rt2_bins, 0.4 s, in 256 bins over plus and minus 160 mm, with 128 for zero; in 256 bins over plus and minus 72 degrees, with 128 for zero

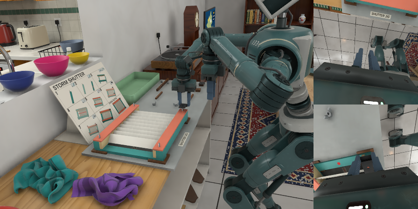R 427 60 94, 0 -6 -100, -100 0 0, 32. L 255 330 253, 0 0 -100, -8 -100 0, 18. Base. Camera 107 1259 616, 33 -86 -39, -94 -34 -5

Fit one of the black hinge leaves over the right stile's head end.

0 128 129 127 128 128 128 254 128 128 128 128 128 128 214 128 128 128
